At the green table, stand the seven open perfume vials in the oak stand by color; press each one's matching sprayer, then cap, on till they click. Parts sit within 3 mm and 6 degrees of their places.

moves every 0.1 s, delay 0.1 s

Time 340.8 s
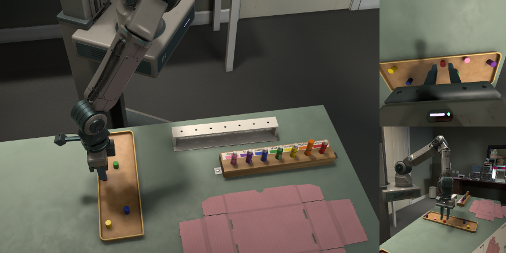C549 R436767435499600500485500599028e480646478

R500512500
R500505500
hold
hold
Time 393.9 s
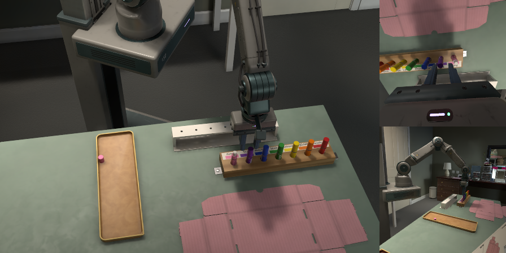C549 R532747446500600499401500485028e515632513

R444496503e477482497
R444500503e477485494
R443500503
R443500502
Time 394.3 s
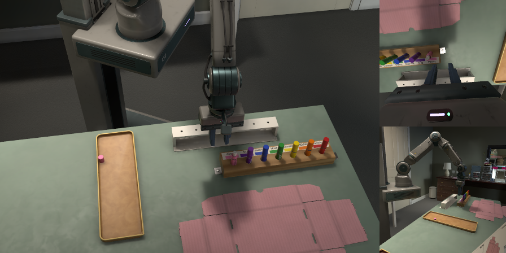C549 R512746447500600499401500485028e505625510

R443500503
R443500503
R443500502
R444500502
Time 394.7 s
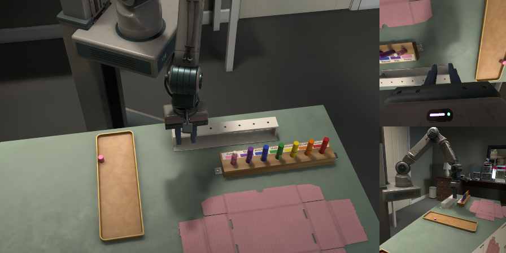C549 R486746448500600500401500486028e493621507

R444500503
R444500503
R443500502
R443500502
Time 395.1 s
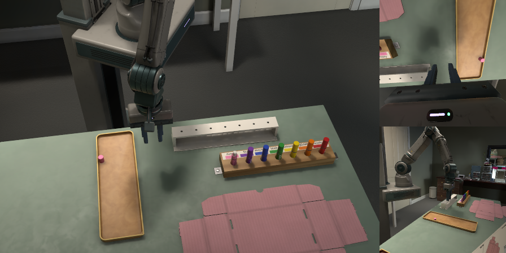C549 R466746450500600500401500486028e481619503

R444501503
R445505503e473504488
R448513503e473509483
R457527502e474517476
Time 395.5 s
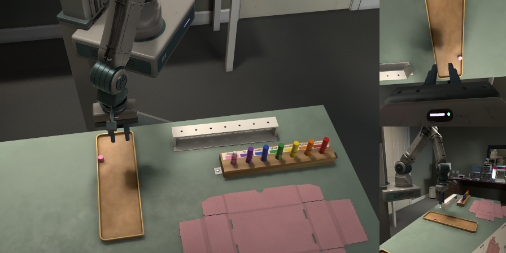C549 R443747451500600500401500486028e470620497

R469538501
R483540501
R492533500
R498519500
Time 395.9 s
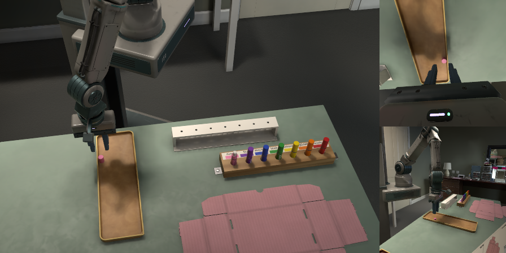C549 R432762451500600500401500486028e461629488

hold
hold
hold
hold
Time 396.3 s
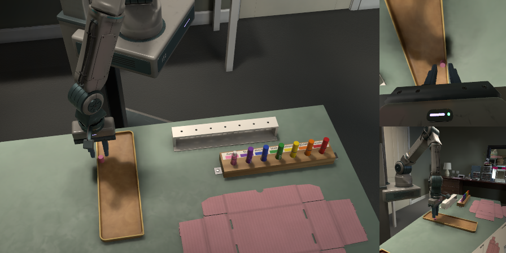C549 R432765451500600500401500486028e460630487

R500509500
R500516501
R500516501
R500508500
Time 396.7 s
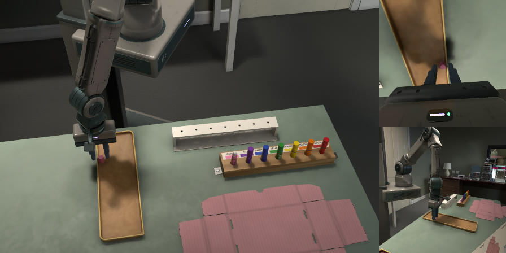C549 R432769452500600500401500486028e459633484

hold
hold
R500500499500500500472
hold
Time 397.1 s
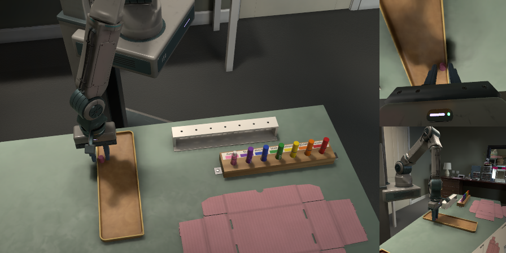C549 R432770452499600500401500486023e459633484

hold
hold
R501497500
R502486500
R504471500
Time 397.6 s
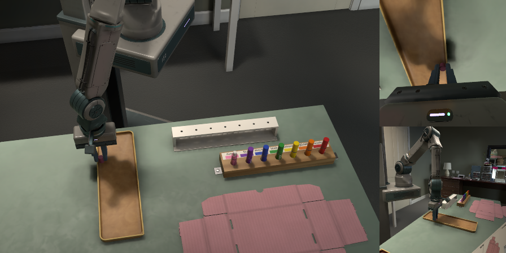C549 R432769451499600500401500486015e460632485

R512458500
R524453499
R538460498
R549471497
